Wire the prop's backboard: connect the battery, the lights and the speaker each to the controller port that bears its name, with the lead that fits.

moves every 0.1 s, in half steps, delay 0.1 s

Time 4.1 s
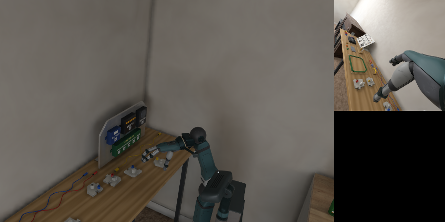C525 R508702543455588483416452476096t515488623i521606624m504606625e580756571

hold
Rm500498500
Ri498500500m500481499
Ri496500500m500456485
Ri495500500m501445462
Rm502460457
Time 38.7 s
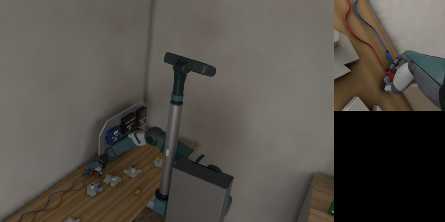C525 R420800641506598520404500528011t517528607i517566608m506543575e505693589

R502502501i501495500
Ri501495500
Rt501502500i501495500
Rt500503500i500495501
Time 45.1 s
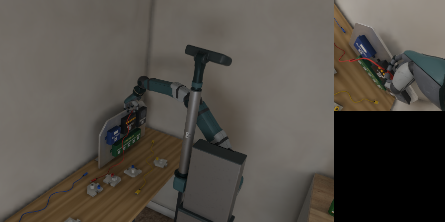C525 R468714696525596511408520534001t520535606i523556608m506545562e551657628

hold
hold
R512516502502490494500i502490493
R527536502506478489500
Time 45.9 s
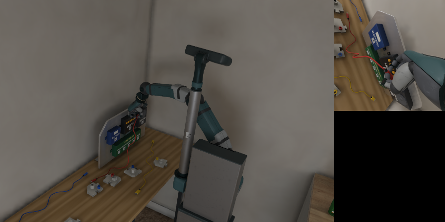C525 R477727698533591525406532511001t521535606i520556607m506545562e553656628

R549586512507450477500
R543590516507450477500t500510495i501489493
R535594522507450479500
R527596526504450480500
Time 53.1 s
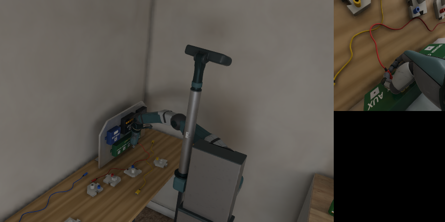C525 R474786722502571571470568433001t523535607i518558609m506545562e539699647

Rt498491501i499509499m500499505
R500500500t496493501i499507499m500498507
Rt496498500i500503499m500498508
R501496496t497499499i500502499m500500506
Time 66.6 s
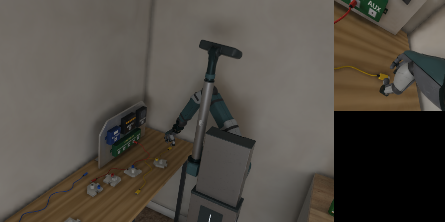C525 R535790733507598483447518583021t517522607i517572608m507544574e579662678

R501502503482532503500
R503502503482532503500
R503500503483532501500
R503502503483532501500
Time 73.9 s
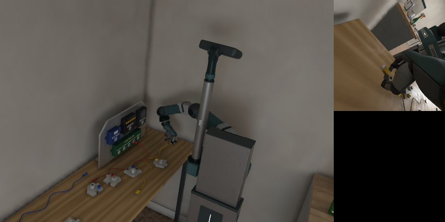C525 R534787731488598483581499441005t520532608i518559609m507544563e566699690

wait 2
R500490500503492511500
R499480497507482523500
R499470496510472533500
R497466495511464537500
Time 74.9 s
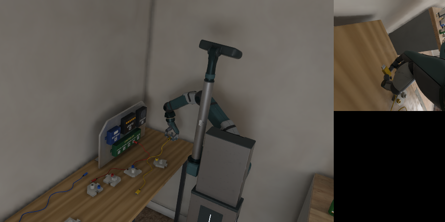C525 R532778731459590485590536474005t520532608i518559609m507544563e573672683

R493464496522456530500
R493466496521458526500
R494472498519466519500
R496480499515474513500
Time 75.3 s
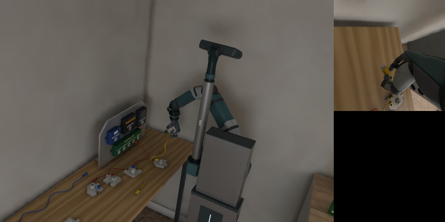C525 R530770730445582483582556510005t520532608i518559609m507544563e580658675

R498490499508486507500
R500496500
hold
hold
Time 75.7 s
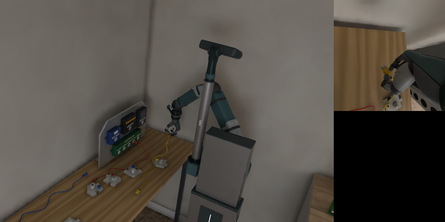C525 R530767730443580482576560524005t520532608i518559609m507544563e582655672

Rt499525482i506474480m500501500
B497500500
B488500500
B474500500
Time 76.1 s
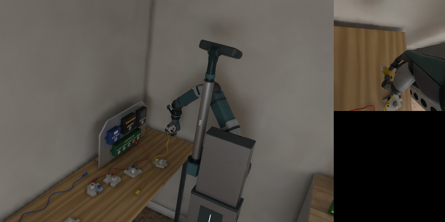C525 R529767729443580482576560524005t517532608i518560610m507545563e582655672

B461500500
B450500500
Ri506473478 B443500500
B438500500
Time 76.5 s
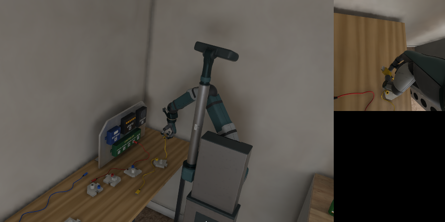C525 R521767714443580482576560524005t516532608i518560610m507545563e575655659

B436500500
B438500499
B444500499
B452500500
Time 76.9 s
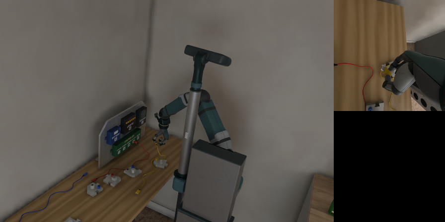C525 R508767690443580482576560524005t516532608i518560610m507545563e562655635

B462500500
B474500500
B488500500
hold
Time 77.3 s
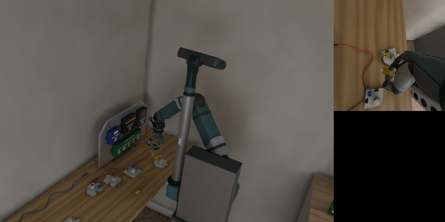C525 R501767677443580482576560524005t516532608i518560610m507545563e554655620

hold
B500500500
hold
R500500500 B498500500
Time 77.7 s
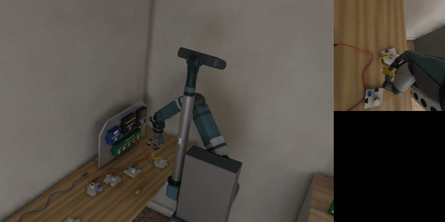C525 R501767677443580482576560524005t516532608i518560610m507545563e554655620

R503500503
R503500505 B497500500
R504498508 B496500500
R506500508t504524483 B495500500
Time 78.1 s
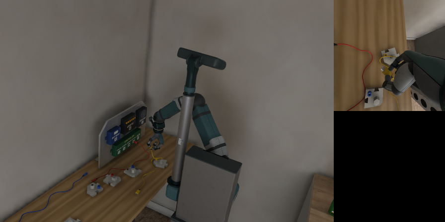C525 R501767677443580482576560524005t516532608i518560610m507545563e553655619

R505500510 B494500500
R506500513 B493500500
R508500513 B492500500
R508500513 B492500500
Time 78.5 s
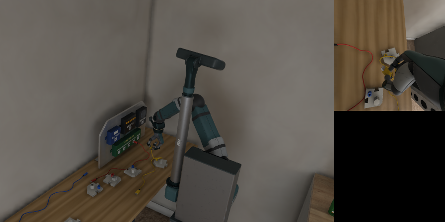C525 R501767677443580482576560524005t517532608i518560610m507545563e553656618

R509500518 B490500500
R510500520 B489500500
R512498521 B488500500
R512498521 B488500500
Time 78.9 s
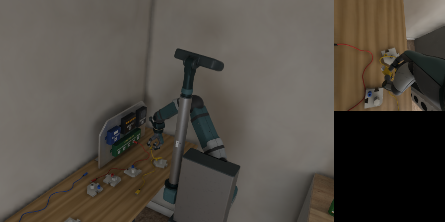C525 R501767677443580482576560524005t517532608i518560610m507545563e551657617

R512500523 B487500500
R513500525 B486500500
R515500524 B485500500
R515500526 B485500500
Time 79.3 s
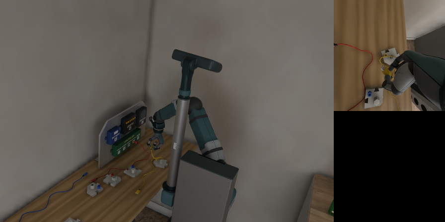C525 R501767677443580482576560523005t517532608i518560610m507545563e550658614

R515500526 B485500500
R516500528 B484500500
R515500530 B483500500
R515498530 B483500500
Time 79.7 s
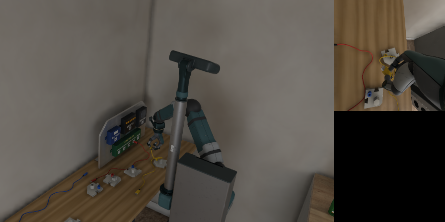C525 R501767677443580482576560523005t517532608i518560610m507545563e548660611

R518500529 B483500500
R517500531 B483500500
R515500530 B483500500
R515500530 B483500500
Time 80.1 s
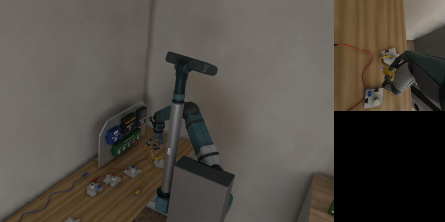C525 R501767678443580482576560524005t517532608i518560610m507545563e546663608

R517500531 B482500500
R517498531 B482500500
R516500528 B482500500
R516500528 B483500500
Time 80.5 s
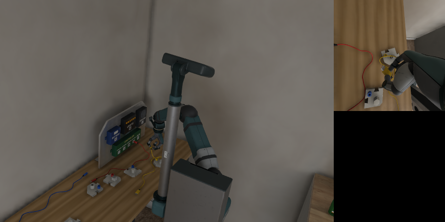C525 R501767677443580482576560523005t517532608i518560610m507545563e544666605

R517500531 B484500500
R515500530 B484500500
R514500528 B484500500
R515500526 B484500500
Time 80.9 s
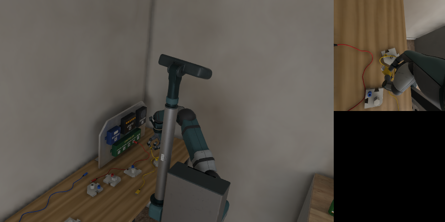C525 R501767678443580482576560524005t517532608i518560610m507545563e542670602

R515500526 B485500500
R515500526 B486500500
R514500523 B486500500
R512498523 B487500500
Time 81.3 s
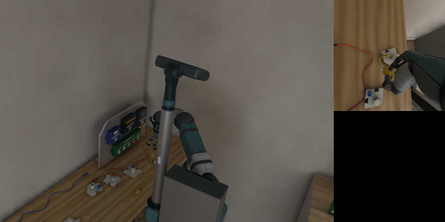C525 R502767677443580482576560523005t517532608i518560610m507545563e540674600

R512500521 B487500500
R512500521 B488500500
R511500518 B490500500
R509500518 B491500500
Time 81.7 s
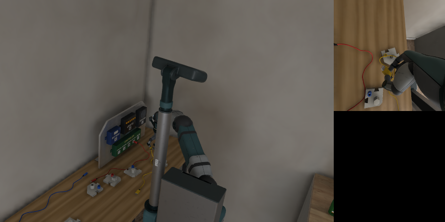C525 R501767677443580482576560523005t517532608i518560610m507545563e539678597

R507500517 B491500500
R506500513 B492500500
R507500511 B493500500
R507500511 B494500500
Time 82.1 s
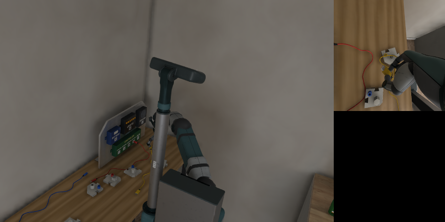C525 R501767677443580482576560524005t517532608i518560610m507545563e538681596

R506500508 B496500500
R503498505 B497500500
B498500500
R501500503
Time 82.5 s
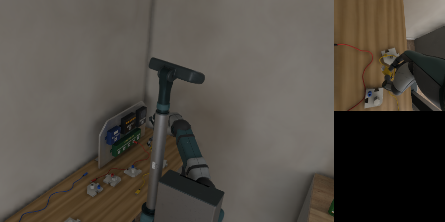C525 R501767677443580482576560523005t517532608i518560610m507545563e537683595

hold
hold
hold
hold
R493490515508490502500
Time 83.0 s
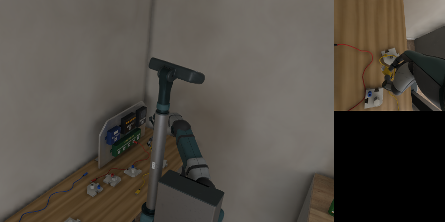C525 R502767678443580482576560523005t517532608i518560610m507545563e537683595

R486482531517480506500
R480480544525470506500
R474486548530462505500
R469508545535458503500
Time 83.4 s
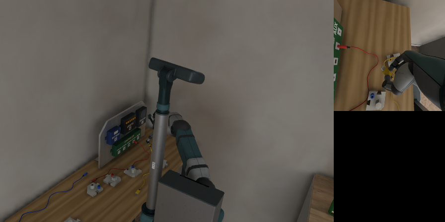C525 R499764683443580483570559540005t517532608i518560610m507545563e537683595

R467532536537456502500
R468550528538456500500
R468562521540456498500
R468572515541458496500
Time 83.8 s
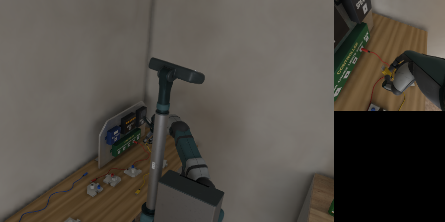C525 R492769692447584486551545573005t517532608i518560610m507545563e535686596

R467578512542460495500
R469576511540462492500
R472572510537466491500
R477556507530474493500
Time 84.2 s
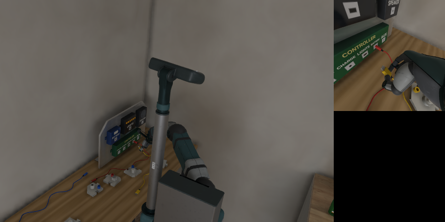C525 R485785695454589496527518595005t517532608i518560610m507545563e532691597

R484542503523482495500
R491524501513490498500
hold
hold
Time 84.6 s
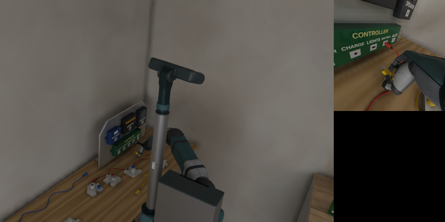C525 R482794697458591505513500599005t517532608i518560610m507545563e530698598

R501500498500500500500
R501502498501502503500t503523485i506475479
R498506499505508512500t503519488i505477482m500500499
R496510501508516521500t502515491i504481486
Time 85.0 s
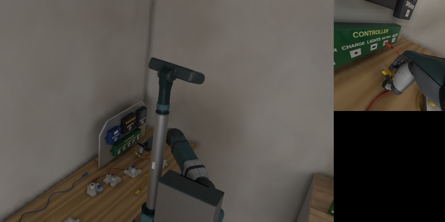C525 R482794697457590507514499599005t518532608i518560610m507545563e530698598

R493514502508518526500t501512493i504483489
R493514502507518525500t500510494i503485490
R493514502507516525500t499509494i503487491
R493514502507514523500t499509495i503487492
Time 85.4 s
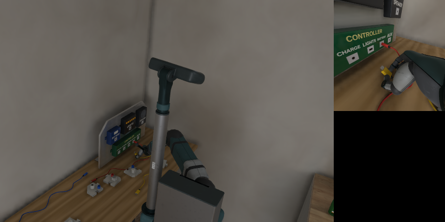C525 R480797698443580518527498596006t519531608i518559609m507545562e530699598

R493514502505512523500t499508496i502488493
R493510502505512523500
R496510501506510521500t500507496i499489493
R496510501505508516500
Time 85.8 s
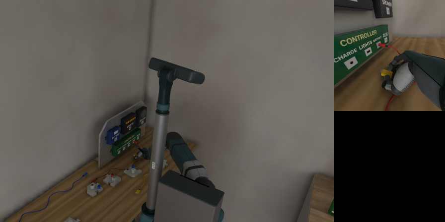C525 R478799698433569527536499593006t517531607i521559609m507545562e529703598

Rt501506497
R500506500499502504500i502489494m500500501
R500504500
R500504500500500500500
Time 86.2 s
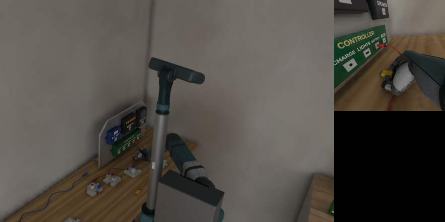C525 R478799699429564530539500592006t518531608i518559608m507545562e529705599

Rt500508495i502488493
Rt501512494i503485491
R501500498
R501484498
R500466500t500512493
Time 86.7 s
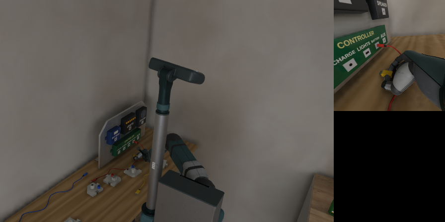C525 R478799699429564530539500592006t518531608i519559608m507545563e529705599

R499456502
R500462500
R500476500
hold
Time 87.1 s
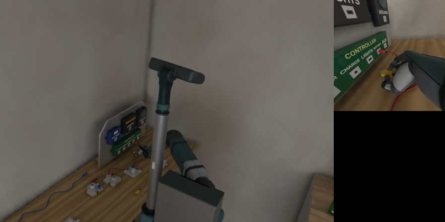C525 R478792699429564530539500592006t518531607i520559609m507545563e529699598

hold
hold
R499488516499496491500
R496476532499492483500
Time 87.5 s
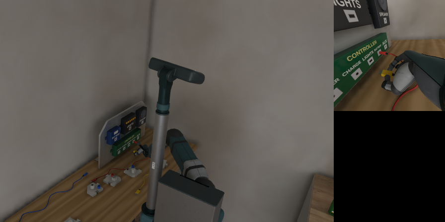C525 R478791699430565530539500592006t518531607i520559609m507545563e529698597

R492474539500490481500
R488480536499492485500
R484488529499494491500
R483496520
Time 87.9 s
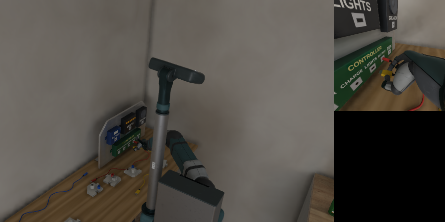C525 R476786707437573525532496595006t518531607i520559609m507545563e530701598

R489498509
hold
hold
hold
hold
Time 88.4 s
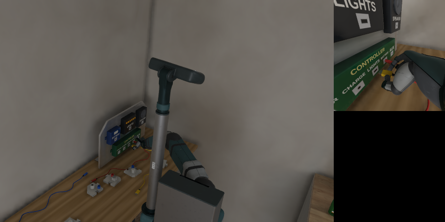C525 R474786708437574524531496595006t518531607i520559609m507545563e529704598

Rt502512494
hold
R497500501503498499500
R490500505
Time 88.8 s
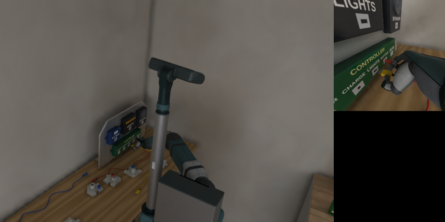C525 R474786708437574524531496595006t519531608i520559609m507545563e529704598

R485500508503496499500
R487500508
R489500507
R492500504
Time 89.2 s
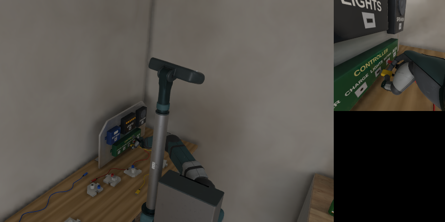C525 R471786710437574524529494595006t519531608i520559609m507545563e528708599

R496498501
hold
R497496501
R497500501
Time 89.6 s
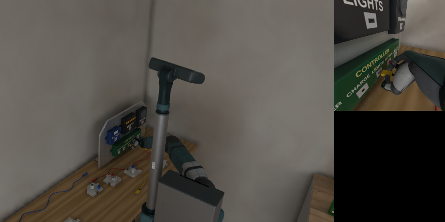C525 R470786710437574524529494595006t518531608i520559609m507545563e528709598

R499502502
R499502504
hold
hold
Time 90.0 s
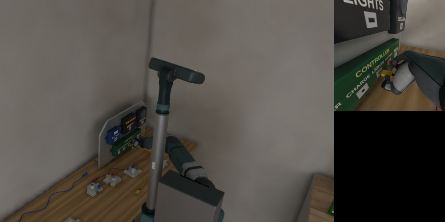C525 R470786711437574524529494595006t518531608i520559609m507545563e528710599

R497498501
R495498503
hold
hold
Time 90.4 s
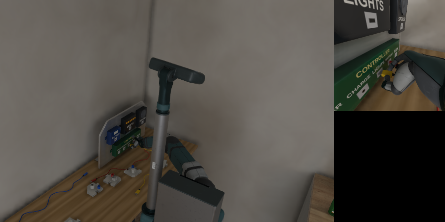C525 R470786711437574524529494595006t518531607i520559609m507545563e528710599

hold
hold
hold
R498500499504502508500
R498498499506506514500
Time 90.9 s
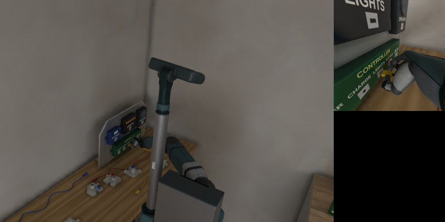C525 R469786711436573524529494595006t518531607i520559609m507545563e528710599

R496500499505508518500
R496502499505508518500
R496500499504506514500
R494498498501504511500t503513493
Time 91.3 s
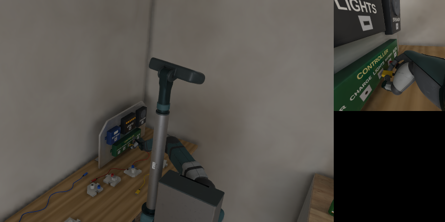C525 R469786710429564530535495593006t518531607i520559609m507545563e527710598

R494498498498504508500t501514492i501485491
R494500498497502503500
R493498496496500501500
R494498494496500501500
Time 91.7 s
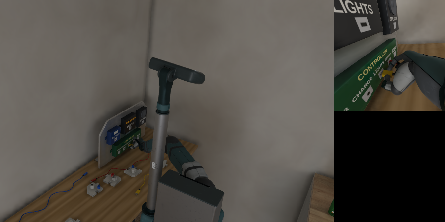C525 R468786710427561531538498593005t518532607i521559609m507545563e527710598

R494498494
R494498494
hold
hold
hold
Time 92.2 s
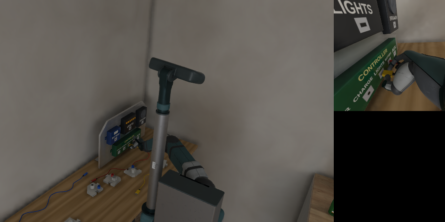C525 R468786710427562530538500592005t518532607i521560609m507545563e527709598

R491498495t502519489i501478486
R489498496t503524484i503474481
R488500498t504525483i504473480
R487500500
R485500500
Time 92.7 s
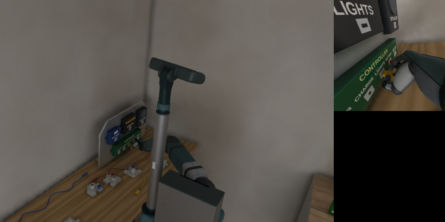C525 R468785710427561530538500592005t517532607i518560609m507545563e527709598

R485500501500498500500
hold
R487498500
R487498500
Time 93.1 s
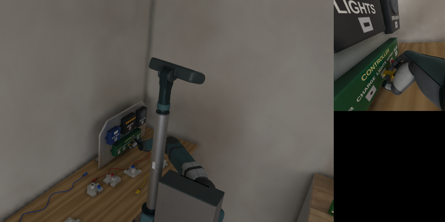C525 R467786710427561530538500593005t518532607i518560609m507545563e527710598

R485498500
hold
hold
hold
R495498496
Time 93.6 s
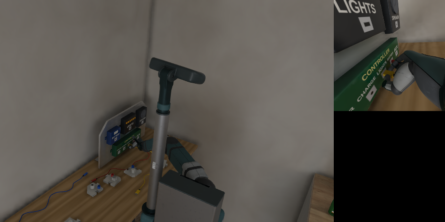C525 R466786710427561530538500593005t518532607i518560609m507545563e526711598

R500500494
R501500492
Rt502520488i505478485
Rt501507497i502491496
